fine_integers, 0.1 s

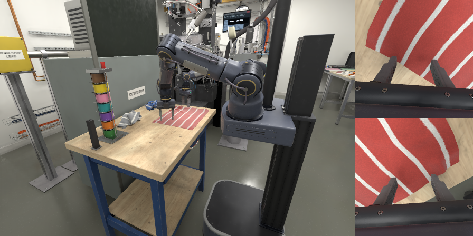R 531 -265 855, 0 0 -100, 86 -51 0, 63. L 527 57 856, 0 0 -100, -86 -51 0, 63. Base. Camera 20 907 1247, 42 -83 -37, -90 -44 -3
53120,-26514,85519,-27305,-15492,-29,6349,52650,5666,85556,27243,-15589,76,6345,0,0,0

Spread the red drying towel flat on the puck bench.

52067,-26563,85424,-26168,-17368,30,6649,51460,5694,85469,26124,-17398,60,6645,-4,0,0
